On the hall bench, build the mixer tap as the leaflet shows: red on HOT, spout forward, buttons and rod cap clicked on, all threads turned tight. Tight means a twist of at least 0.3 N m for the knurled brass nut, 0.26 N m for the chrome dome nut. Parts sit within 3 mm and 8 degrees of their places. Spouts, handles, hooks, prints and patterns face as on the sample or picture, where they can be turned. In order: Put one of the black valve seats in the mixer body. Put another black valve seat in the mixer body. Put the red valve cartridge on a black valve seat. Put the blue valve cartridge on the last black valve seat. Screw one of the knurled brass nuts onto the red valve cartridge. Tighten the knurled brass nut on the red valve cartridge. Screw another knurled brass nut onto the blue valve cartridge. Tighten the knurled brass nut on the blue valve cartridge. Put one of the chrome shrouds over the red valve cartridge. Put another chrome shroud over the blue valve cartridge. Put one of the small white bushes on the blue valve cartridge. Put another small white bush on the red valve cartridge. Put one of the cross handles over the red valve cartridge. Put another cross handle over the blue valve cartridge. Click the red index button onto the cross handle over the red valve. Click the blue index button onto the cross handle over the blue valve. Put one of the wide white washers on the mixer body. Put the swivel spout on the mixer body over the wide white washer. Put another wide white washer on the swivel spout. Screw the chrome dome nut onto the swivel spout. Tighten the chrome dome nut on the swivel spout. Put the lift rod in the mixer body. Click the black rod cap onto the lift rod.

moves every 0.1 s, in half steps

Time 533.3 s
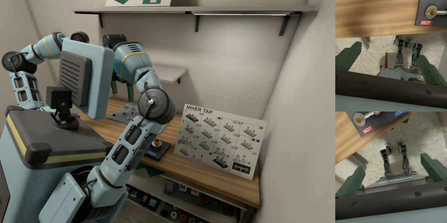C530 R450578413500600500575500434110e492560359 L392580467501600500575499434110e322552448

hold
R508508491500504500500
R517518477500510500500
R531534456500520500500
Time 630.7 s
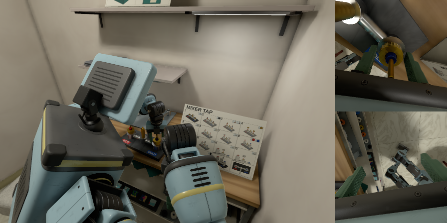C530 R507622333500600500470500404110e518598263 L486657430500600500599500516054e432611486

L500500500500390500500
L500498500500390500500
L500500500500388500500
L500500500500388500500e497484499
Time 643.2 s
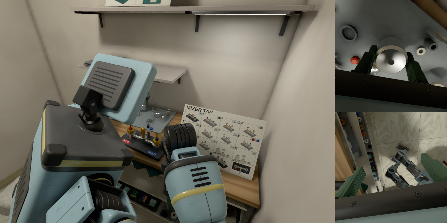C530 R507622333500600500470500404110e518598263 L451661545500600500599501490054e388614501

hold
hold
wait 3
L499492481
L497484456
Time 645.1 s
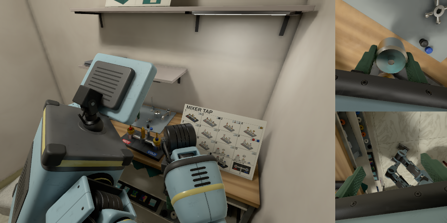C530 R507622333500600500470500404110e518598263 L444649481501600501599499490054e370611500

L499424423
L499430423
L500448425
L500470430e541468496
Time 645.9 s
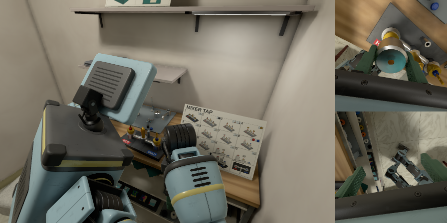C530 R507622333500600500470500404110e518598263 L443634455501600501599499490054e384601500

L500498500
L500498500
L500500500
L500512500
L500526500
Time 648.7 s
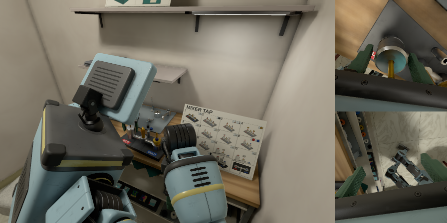C530 R507622333500600500470500404110e518598263 L443657455500600500599500490068e382611501

L500464500
L500450500
L500444500
L500444500e508470494
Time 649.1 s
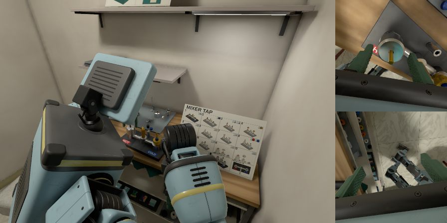C530 R507622333500600500470500404110e518598263 L443647455500600500599500490068e383607501

L501450502
L503466508
L508486516500498500500
L519508535500492500500
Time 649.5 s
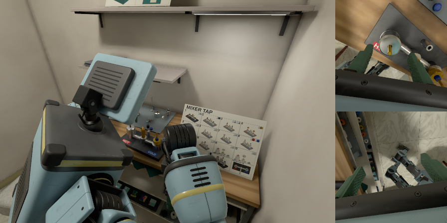C530 R507622333500600500470500404110e518598263 L444639457500600501600500490068e383604500

L529524557500488500503
L537540572501486502500
L542554576501484502500
L542560576502482499500e501522502
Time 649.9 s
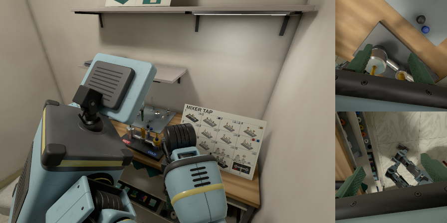C530 R507622333500600500470500404110e518598263 L450645468499600500600501499071e383609501

L543560577502482499500e506518501
L545552581502482499500e511516502
L549544585502482499500
L551528589502480499500
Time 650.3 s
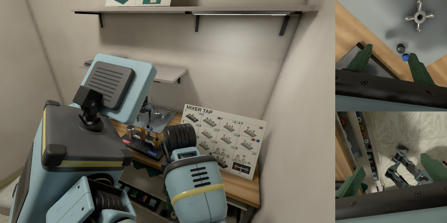C530 R507622333500600500470500404110e518598263 L461658488499600501599500514071e386612501

L554512589500480500500
L555494591501480497500
L555484591501480497500
L555482588502480499500
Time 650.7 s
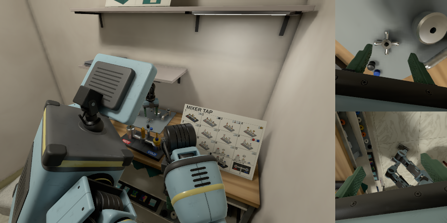C530 R507622333500600500470500404110e518598263 L472658507500600500596500529071e396613501

L552486583502480499500
L542496566502484499500
L530504547502488499500
L517504525
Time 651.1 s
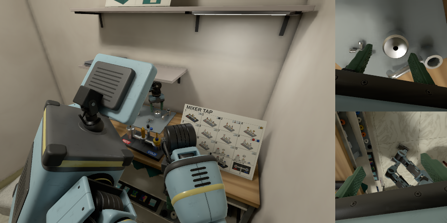C530 R507622333500600500470500404110e518598263 L481657521499600500592501539071e408612498

hold
hold
hold
L500514500
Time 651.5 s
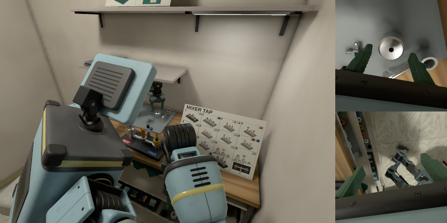C530 R507622333500600500470500404110e518598263 L482657523500600501591500541071e409612498

L500530500e498506501
L500538500
L502534499
L500534500
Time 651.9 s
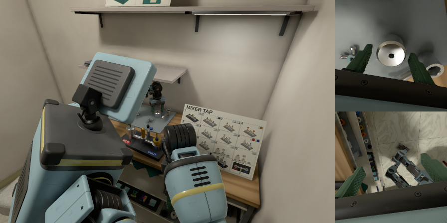C530 R507622333500600500470500404110e517597262 L482663523500600501591500541071e409614498

L500524500
L500516500
hold
hold
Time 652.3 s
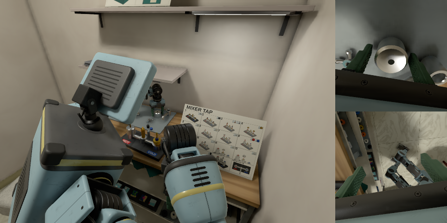C530 R507622333500600500470500404110e517597262 L482668523500600501591500541071e408616498

L500498500500500500479
hold
hold
hold
L500498500
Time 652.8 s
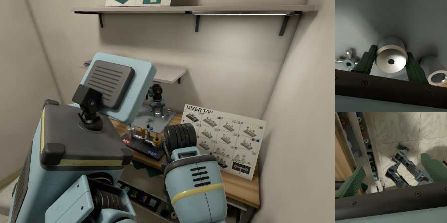C530 R507622333500600500470500404110e517597262 L482668523500600501591500541055e408616498

L500486500500500500494
L500472500
L502466499
L500468500
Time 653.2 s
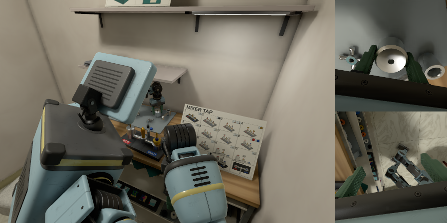C530 R507622333500600500470500404110e517597262 L482664523500600501591500541055e409614498

L500478500
hold
hold
hold
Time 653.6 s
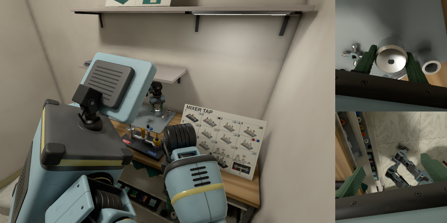C530 R507622333500600500470500404110e517597262 L482661523500600501591500541055e409613498

L486494483
L472490463
L464488437
L464490415
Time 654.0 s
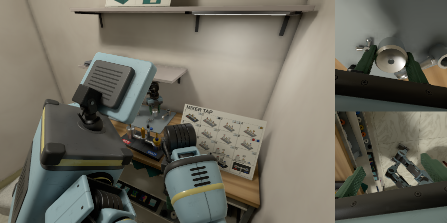C530 R507622333500600500470500404110e517597262 L477660515500600501591500541055e402613499

L476494400
L490498393e485496503
L504498388e509494499
L513494387e524494496
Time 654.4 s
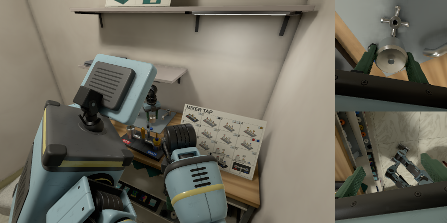C530 R507622333500600500470500404110e518598263 L475659490500600501591500541055e397613500

L519482390e536488492
L520476392e550484488
L523462395e555480484
L521454399e558472482
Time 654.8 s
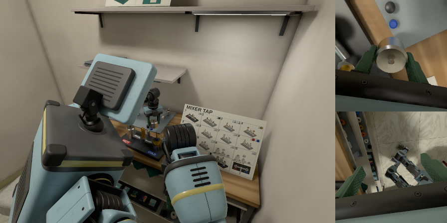C530 R507622333500600500470500404110e518598263 L479653467500600501591500541055e407609498

L521442406
L520434412
L517430415
L515432415
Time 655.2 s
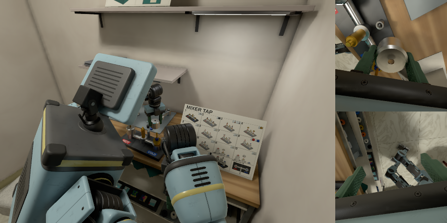C530 R507622333500600500470500404110e518598263 L483639448500600501591500541055e419601492

L514450418
L515470422
L511490434e537478470
L507500449
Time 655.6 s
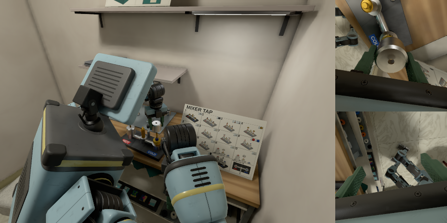C530 R507622333500600500470500404110e518598263 L485634432500600501591500541055e430595485

L502504472
hold
hold
hold
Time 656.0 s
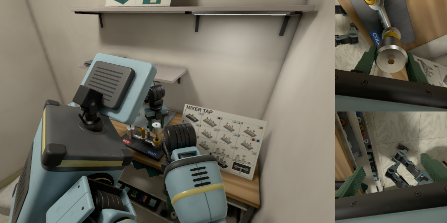C530 R507622333500600500470500404110e518598263 L486634430500600501591500541055e431595483

L500510500
L502526499
L501538502
L501542502
